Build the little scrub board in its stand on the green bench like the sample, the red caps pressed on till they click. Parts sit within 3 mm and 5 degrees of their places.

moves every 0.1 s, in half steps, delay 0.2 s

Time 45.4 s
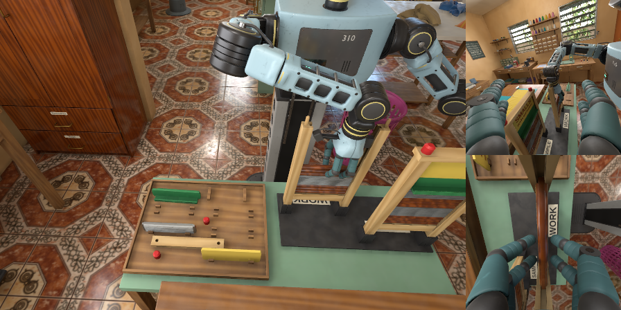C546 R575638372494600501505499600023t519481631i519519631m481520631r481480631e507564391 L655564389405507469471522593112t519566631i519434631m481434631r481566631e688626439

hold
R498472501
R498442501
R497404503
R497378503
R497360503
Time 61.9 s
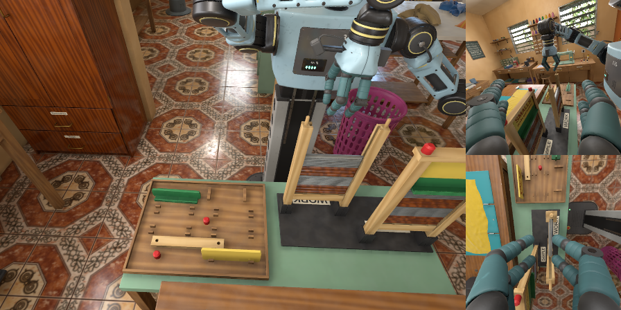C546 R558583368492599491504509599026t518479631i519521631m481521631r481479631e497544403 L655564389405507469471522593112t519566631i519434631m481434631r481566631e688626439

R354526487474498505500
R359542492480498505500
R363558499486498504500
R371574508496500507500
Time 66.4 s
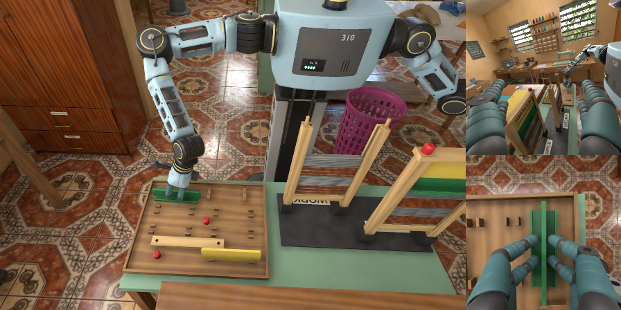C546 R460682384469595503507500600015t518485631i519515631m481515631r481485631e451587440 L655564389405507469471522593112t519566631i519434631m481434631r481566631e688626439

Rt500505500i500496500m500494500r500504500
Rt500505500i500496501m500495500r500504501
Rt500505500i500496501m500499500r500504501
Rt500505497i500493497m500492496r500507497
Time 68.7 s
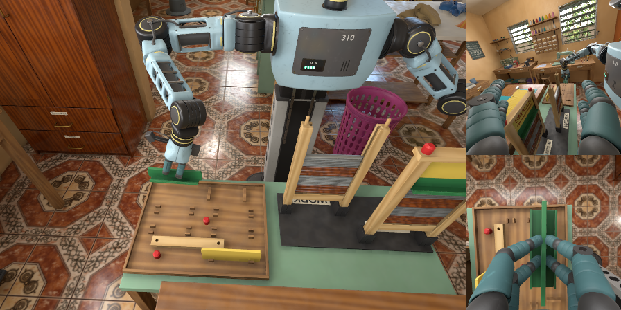C546 R464649380470595499506502600000t518493630i519509630m481508631r481492630e449584449 L655564389405507469471522593112t519566631i519434631m481434631r481566631e688626439

R574374473489496495500
R584380474487494494500
R592384474487494494500e516456444
R596388475487494494500e522450437
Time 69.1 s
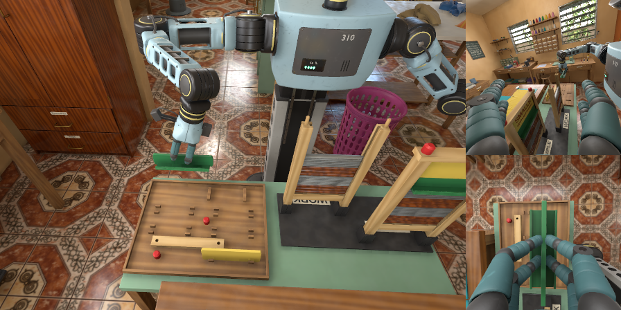C546 R474628375472596493504508600000t518493630i519509630m481508631r481492630e450580445 L655564389405507469471522593112t519566631i519434631m481434631r481566631e688626439

R598388475487494494500e526444437
R598390475487494494500t500524485e533442434
R598390475489494495500
R598390475489496495500
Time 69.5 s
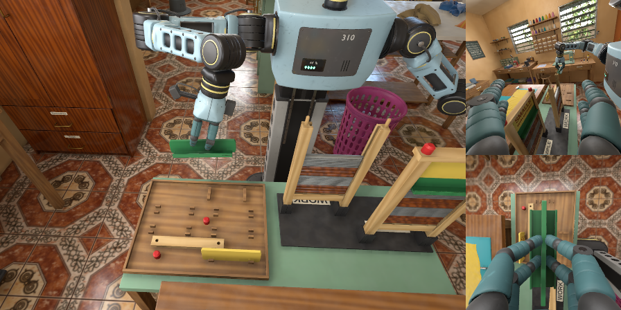C546 R489610370475596485501515599000t518493630i519509630m481508631r481492630e453573436 L655564389405507469471522593112t519566631i519434631m481434631r481566631e688626439

R600392476489496495500
R605398479489496495500e562426442
R613404483490496497500e570416449
R621418490496498499500e587402456
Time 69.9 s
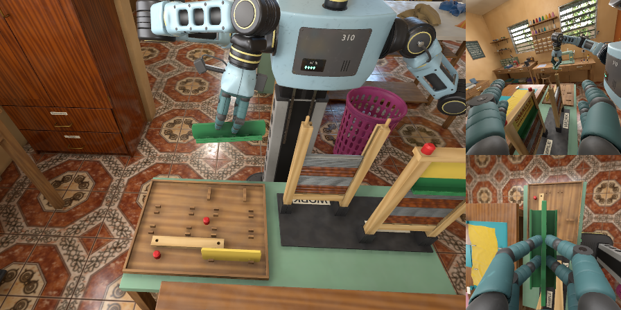C546 R505593365477595479499521598000t518493630i519509630m481508631r481492630e460564425 L655564389405507469471522593112t519566631i519434631m481434631r481566631e688626439

R630432497506500502500e606392463
R636450503512502503500e623394468
R642466510517504505500e638404474
R643480515519506507500e647424472
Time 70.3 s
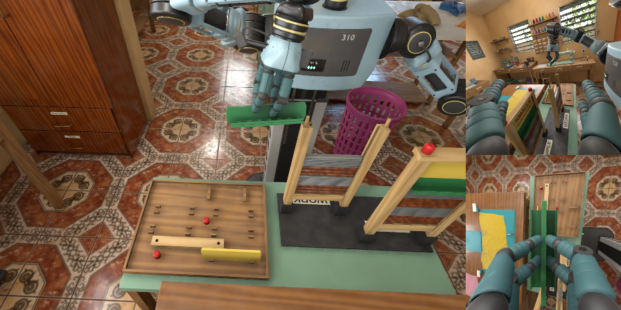C546 R525580363478595478497522598000t518493630i519509630m481508631r481492630e473549417 L655564389405507469471522593112t519566631i519434631m481434631r481566631e688626439

R644492519523506508500e653444474
R633500520525506509500t500523486i500462470r500536471e648464475
R619506521523506506500e636484475
R602514522519506505500
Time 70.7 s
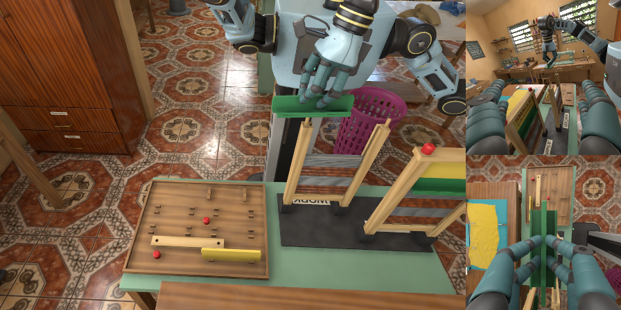C546 R548577365473596490500510599000t518493630i519509630m481508631r481492630e496535412 L655564389405507469471522593112t519566631i519434631m481434631r481566631e688626439

R586522526513504504500
R567528527
R551528527504500499500
R530520519502500499500
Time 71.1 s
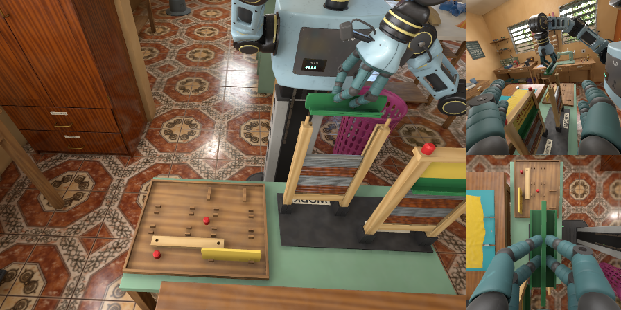C546 R565579369469595501503500600000t518493630i519509630m481508631r481492630e515533408 L655564389405507469471522593112t519566631i519434631m481434631r481566631e688626439

hold
hold
R499500504
hold
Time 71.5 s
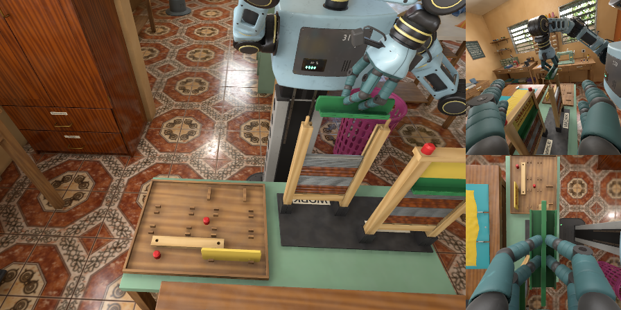C546 R571582371469595503503498600000t518493630i519509630m481508631r481492630e520534407 L655564389405507469471522593112t519566631i519434631m481434631r481566631e688626439

hold
hold
hold
R495498503
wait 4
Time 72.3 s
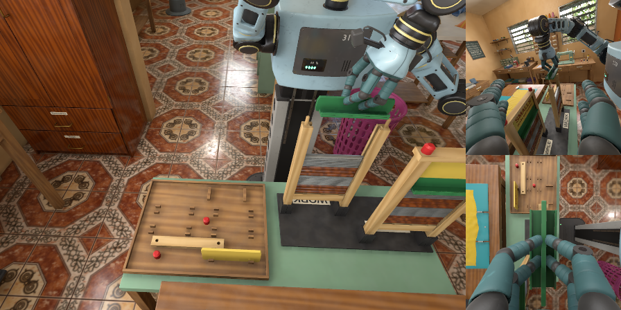C546 R571582371469595503503498600000t518493630i519509630m481508631r481492630e520534407 L655564389405507469471522593112t519566631i519434631m481434631r481566631e688626439

R497514503502500501500
R495530503
R495544503t500523487i500462469
R497550503502500499500
R497546503
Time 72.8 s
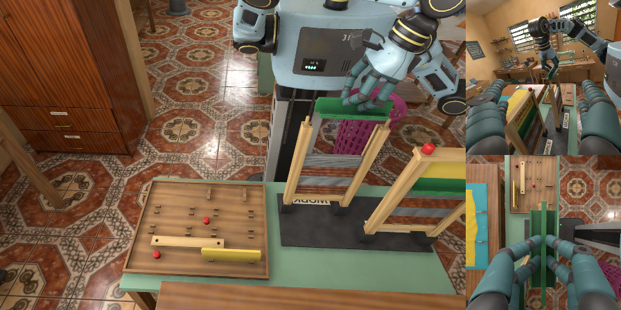C546 R571584372469595503503497600000t518493630i519509630m481508631r481492630e520535406 L655564389405507469471522593112t519566631i519434631m481434631r481566631e688626439

R497540503
R497540503500500500500
R497548503
R497572503
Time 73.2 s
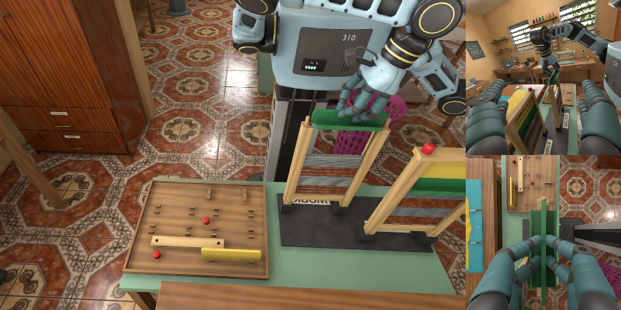C546 R570592372469595504503496600000t518493630i519509630m481508631r481492630e519537405 L655564389405507469471522593112t519566631i519434631m481434631r481566631e688626439

R497594503
R497604503e504528478
R497600503
R497578503
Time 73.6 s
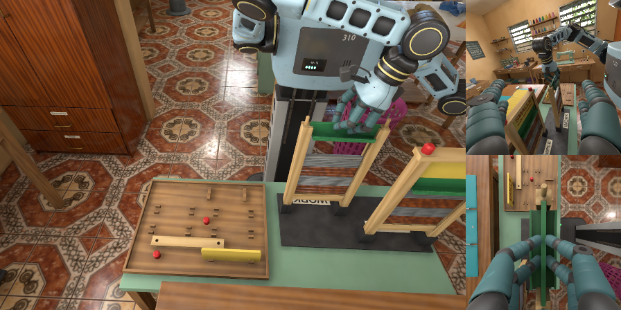C546 R570602372469595504503496600000t518493630i519509630m481508631r481492630e519540402 L655564389405507469471522593112t519566631i519434631m481434631r481566631e688626439

R497554503t500518491i500469479m500469480r500530480
R497530503t500506498i500488495m500489495r500511495
Rt500499500i500501500m500501500r500499500
Rt500497500i500503500m500503500r500497500
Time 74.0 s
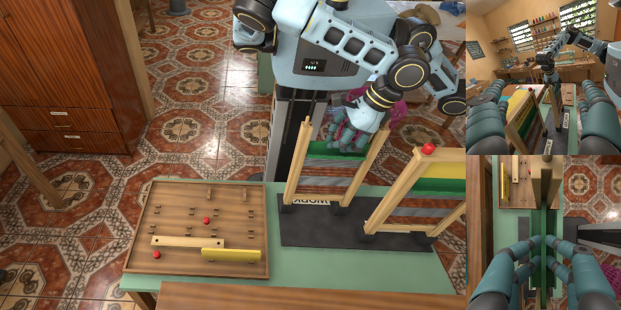C546 R570616372469595505503496600000t518492630i519509630m481508631r481492630e519544399 L655564389405507469471522593112t519566631i519434631m481434631r481566631e688626439

Rt500495500i500504500m500505500r500496500
Rt500494500i500505500m500506500r500495500
R498500501
hold
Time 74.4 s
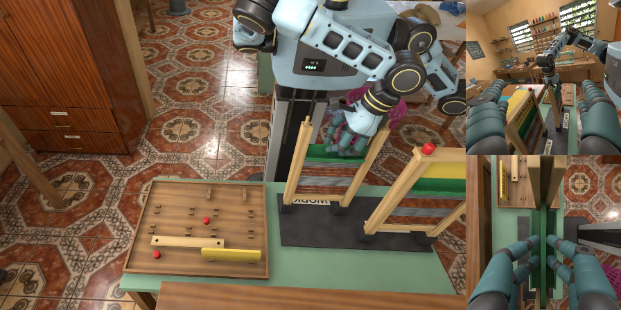C546 R570618372469595504503496600007t518489631i519512631m481512631r481488631e519544399 L655564389405507469471522593112t519566631i519434631m481434631r481566631e688626439

Ri500501500m500501500
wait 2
R497474503
R497446503
R497408503
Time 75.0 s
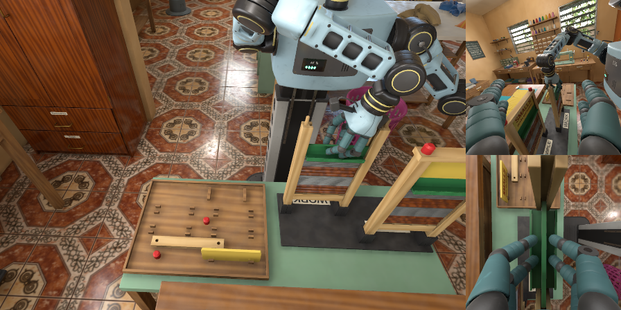C546 R570618372469595504503496600016t518484631i519516631m481516631r481484631e519544399 L655564389405507469471522593112t519566631i519434631m481434631r481566631e688626439

R497382503
R495366503
R489362501t500495500i500505500m500505500r500495500
R461380489496498499500
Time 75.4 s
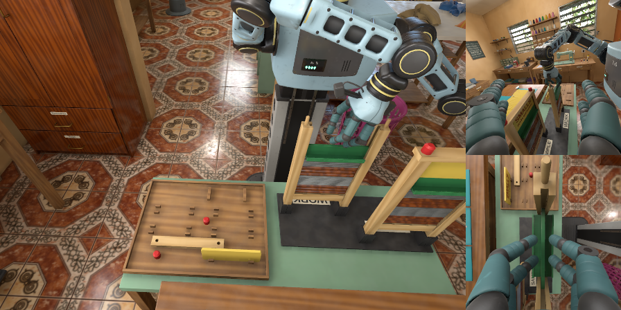C546 R570606372469595504503497600016t518484631i519516631m481516631r481484631e518541401 L655564389405507469471522593112t519566631i519434631m481434631r481566631e688626439

R427408478490498497500
R393444466481496495500e410478533
R372474458475494491500e387486539
R363494456472492490500
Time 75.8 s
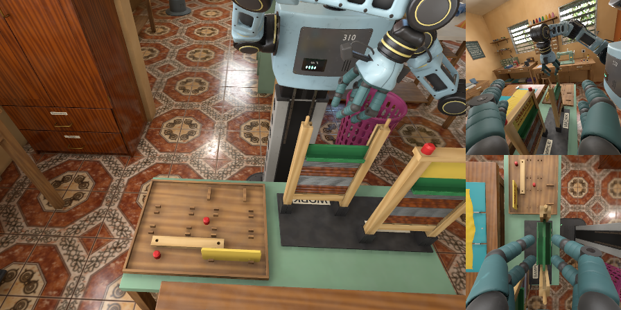C546 R566586370470595502502498600025t518480631i519520631m481520631r481480631e515535406 L656564389405507469471522593112t519566631i519434631m481434631r481566631e688626439

R363506454470492490500
R368522453472492490500
R375540449473494493500
R388564448485496496500
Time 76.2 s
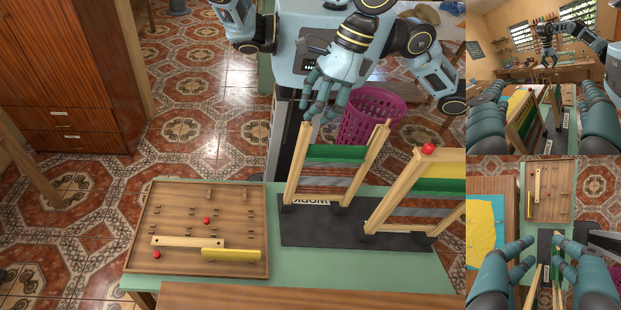C546 R545584362476596487499513599026t518479631i519521631m481521631r481479631e495534413 L655564389405507469471522593112t519566631i519434631m481434631r481566631e688626439

R400586447494500500500
R419604448503502503500
R435618449509504505500e488544470
R447626450513504506500e503544459
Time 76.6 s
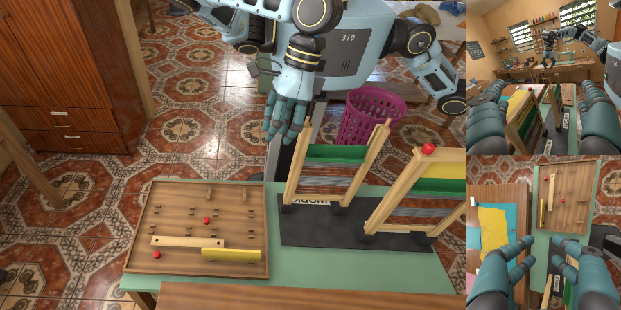C546 R527592354480595477497523597026t518479631i519521631m481521631r481479631e480541416 L655563389405507469471522593112t519566631i519434631m481434631r481566631e688626439

R453630454512506508500e513544454
R455630454514506508500e521550448
R455632454516506509500e522564444
R457634455518506509500e525578440
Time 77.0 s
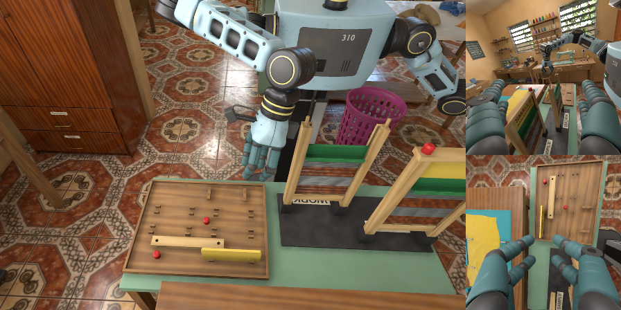C546 R517611345477596483499517599026t518479631i519521631m481521631r481479631e479549411 L655564389405507469471522593112t519566631i519434631m481434631r481566631e688626439

R460636458517506507500
R465638461515506506500
R470638467511506505500
R477638471507504504500e534590462
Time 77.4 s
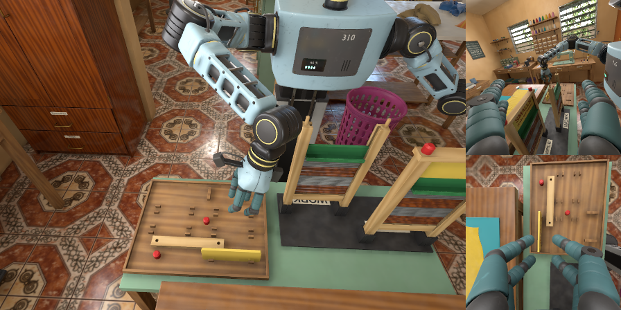C546 R510632338472596494502507600026t518479631i519521631m481521631r481479631e482560402 L655564389405507469471522593112t519566631i519434631m481434631r481566631e688626439

R482632476505502504500e534590468
R488612482e529578477
R493586490
R495552495
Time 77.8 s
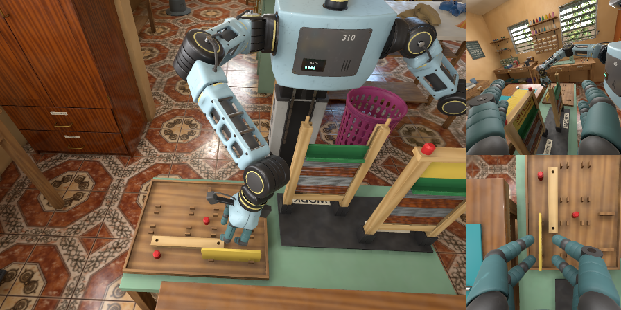C546 R506654333470595501505501600026t518479631i519521631m481521631r481479631e488573395 L655564389405507469471522593112t519566631i519434631m481434631r481566631e688626439

R498526499
R499510502500500500500
R499504502
hold
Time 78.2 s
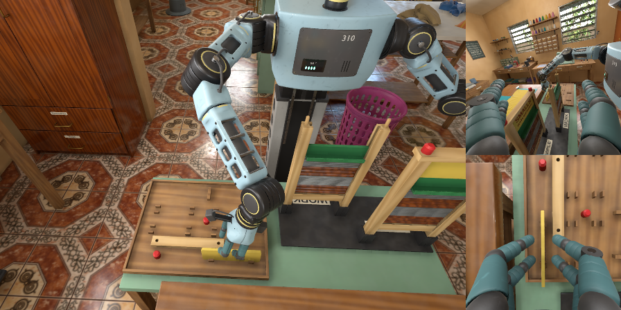C546 R504665331469595502505500600026t518479631i519521631m481521631r481479631e490580393 L655564389405507469471522593112t519566631i519434631m481434631r481566631e688626439

hold
R499498502
hold
hold
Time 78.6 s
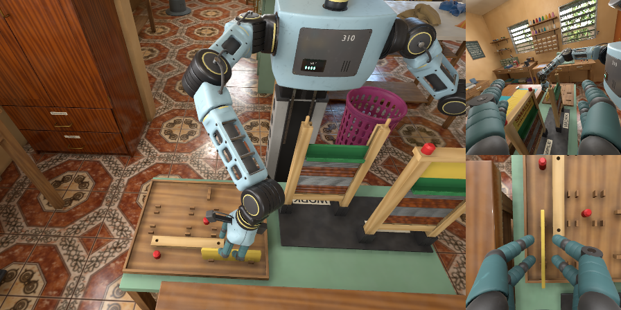C546 R505665331469595502505500600026t518479631i519521631m481521631r481479631e491581393 L655564389405507469471522593112t519566631i519434631m481434631r481566631e688626439

hold
R499520502
R502540501t500504500i500495500m500495500r500504500
R502554501
R502556501t500504500r500504500
R499548502498500499500t500503499i500494498m500494498r500505498
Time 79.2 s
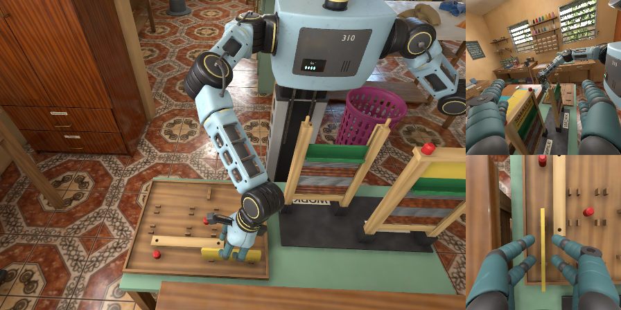C546 R505669331469595502505499600022t518481631i519519631m481519631r481481631e492582392 L655564389405507469471522593112t519566631i519434631m481434631r481566631e688626439

R499538504t500510497i500484494m500484494r500515495
R499524504t500502499i500495498m500494498r500505499
Rt500506498i500489496m500489496r500510496
Rt500496502i500508503m500508503r500494502
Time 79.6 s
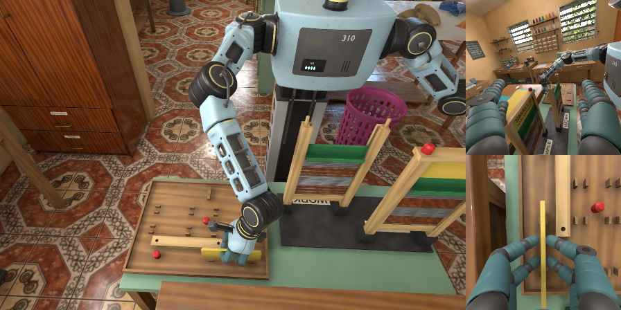C546 R505677331469595502505500600004t518488629i519509628m481509629r481489629e494587391 L655564389405507469471522593112t519566631i519434631m481434631r481566631e688626439

Rt500499501i500501501m500500501r500502500
Rt500511496i500484492m500483492r500518492
Rt500522488i500467479m500467478r500533479
Rt500523486i500466476m500465474r500535475
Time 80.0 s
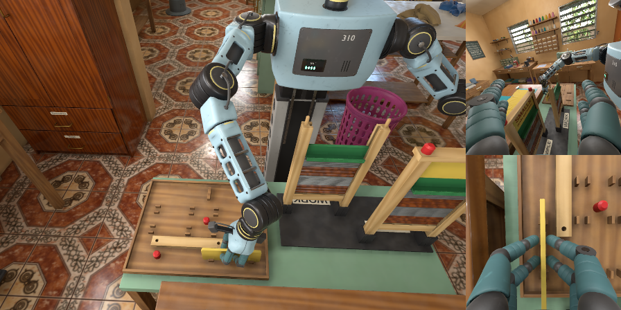C546 R505678331469595501505500600007t518487630i519511630m481511630r481489629e494588391 L655564389405507469471522593112t519566631i519434631m481434631r481566631e688626439

Ri500468476
hold
Rt500521488
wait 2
R499480502
R499460502
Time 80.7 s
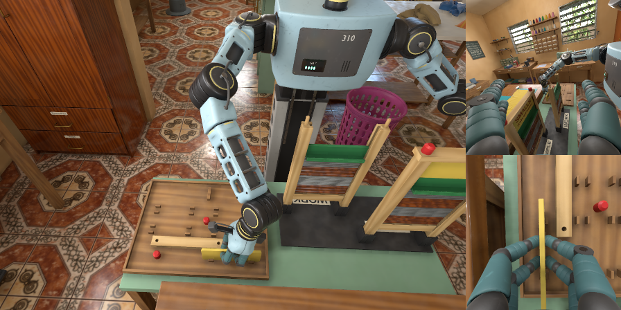C546 R505678331469595501505500600000t518491628i519507628m481508629r481491629e494588391 L655564389405507469471522593112t519566631i519434631m481434631r481566631e688626439

R498430501
R499408504
R500386508498500499500
R500372515496500499500
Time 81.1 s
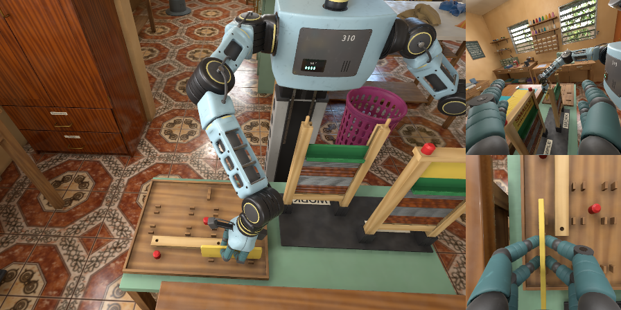C546 R505671331469595501505500600000t518491628i519507628m481508629r481491629e493585392 L655564389405507469471522593112t519566631i519434631m481434631r481566631e688626439

R502362521494500498500
R505360526494498498500
R509360534495498496500e465426536
R512360539493498496500e466428540
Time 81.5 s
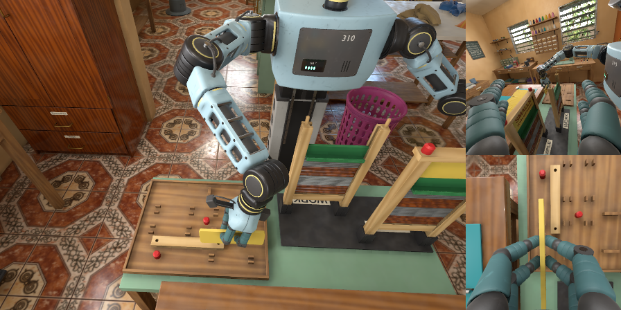C546 R506651333470595499504503600000t518491628i519507628m481508629r481491629e487574395 L655564389405507469471522593112t519566631i519434631m481434631r481566631e688626439

R516362546491496495500e464432546
R519366551487496494500e463440552
R522368556485494494500
R524368556485496494500
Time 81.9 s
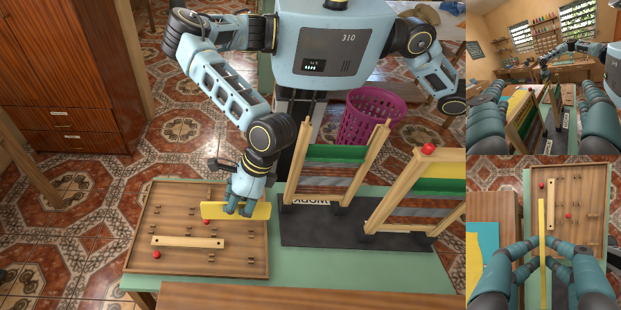C546 R508629338472596493502508600000t518491628i519507628m481508629r481491629e480562402 L655564389405507469471522593112t519566631i519434631m481434631r481566631e688626439

R524368556487496494500
R526368557487496494500
R526370557489496495500
R530372558489496495500e495456540
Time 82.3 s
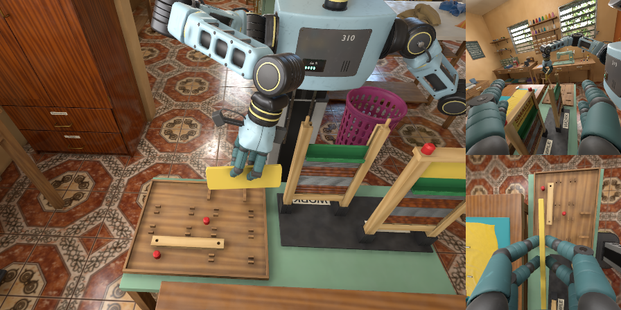C546 R512608347475596484500517599000t518491628i519507628m481508629r481491629e474554411 L655564389405507469471522593112t519566631i519434631m481434631r481566631e688626439

R538376558489496495500e505454535
R552382558491496495500e518450526
R574396554498498499500
R596414550506502502500
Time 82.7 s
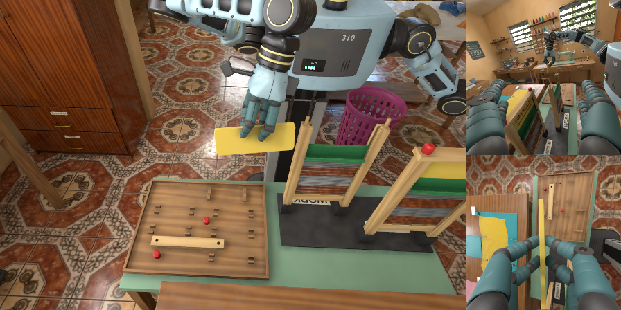C546 R517587355478595476498524597000t518491628i519507628m481508629r481491629e473548418 L655564389405507469471522593112t519566631i519434631m481434631r481566631e688626439

R617438543515504506500
R631462536519506507500t500520489r500534474e620440471
R637480532523506508500e635446471
R638492528523508508500e645452480
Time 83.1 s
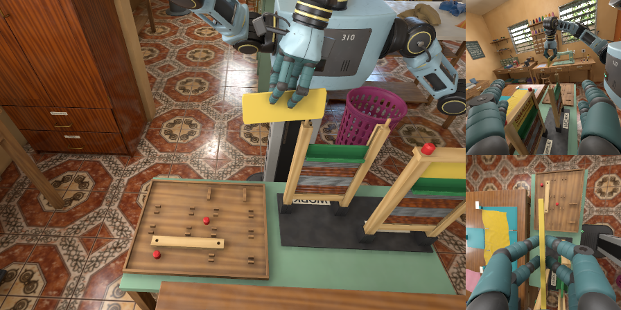C546 R535574363476595481499519598000t518491628i519507628m481508629r481491629e487537416 L655564389405507469471522593112t519566631i519434631m481434631r481566631e688626439

R626500525523508506500e639472478
R612506523521506506500e630482486
R595514524517504505500e610490493
R582522525512504503500e588498495
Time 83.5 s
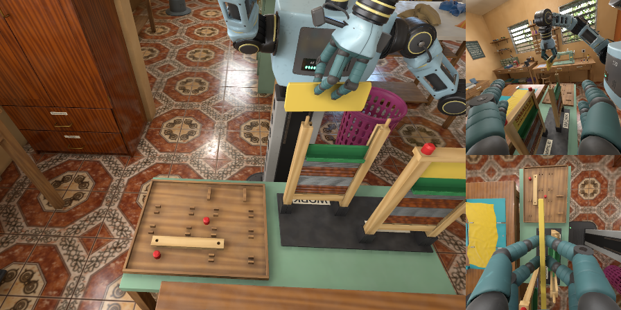C546 R554573367471596493502508600000t518490629i519507628m481508629r481491629e504531413 L655564389405507469471522593112t519566631i519434631m481434631r481566631e688626439

R565526526
R549526524504502501500
R528518518
hold
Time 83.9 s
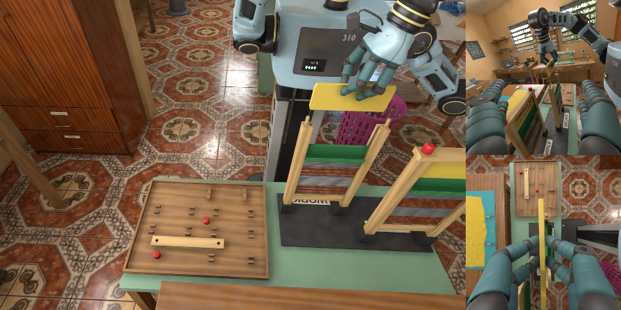C546 R568576370469595500504501600000t518490629i519507628m481508629r481491629e519530412 L655564389405507469471522593112t519566631i519434631m481434631r481566631e688626439

hold
R499500504
hold
hold
R499514502501500498500
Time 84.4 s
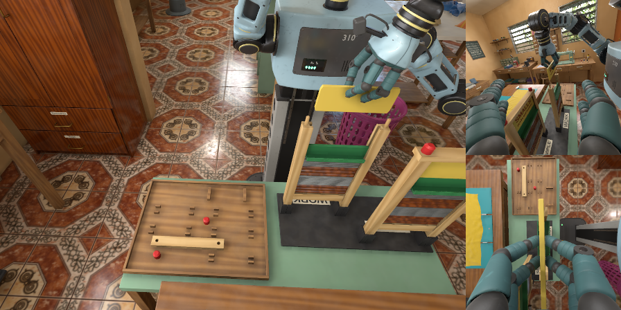C546 R570578372469595501504500600000t518490629i519507628m481508629r481491629e522530411 L655564389405507469471522593112t519566631i519434631m481434631r481566631e688626439

R499530502
R499544504
R497550503
R497546503
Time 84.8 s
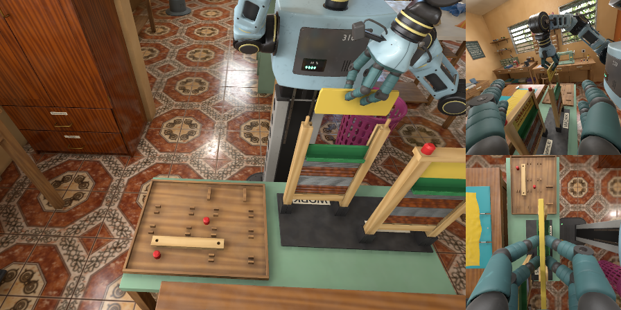C546 R571581372469595501504500600000t518490629i519507628m481508629r481491629e522531411 L655564389405507469471522593112t519566631i519434631m481434631r481566631e688626439

R497542503
R497544503
R497552503
R498568501
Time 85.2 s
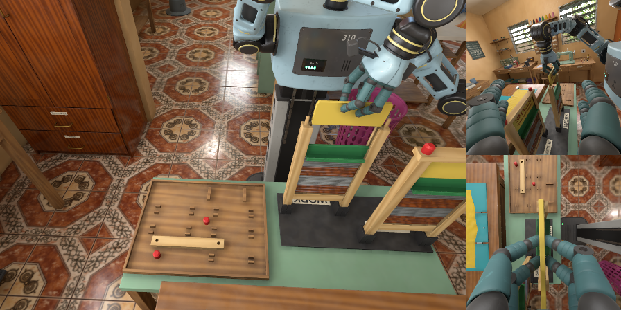C546 R571589372469595501504500600000t518491629i519507628m481508629r481491629e520533409 L655564389405507469471522593112t519566631i519434631m481434631r481566631e688626439

R499578502
R499570504
R499552504t500515493i500475484m500473483r500528482
R497528503t500505498i500491496m500490495r500510495
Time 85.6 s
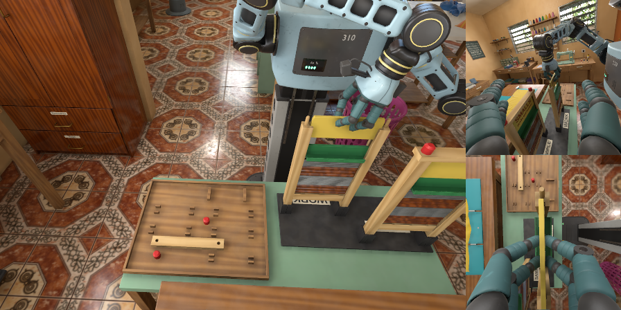C546 R571599372469595502505500600000t518491629i519507628m481508629r481491629e520535407 L655564389405507469471522593112t519566631i519434631m481434631r481566631e688626439

Rt500499500i500501500m500501500r500499500
R497504503t500499500i500502500m500502500r500499500
hold
hold
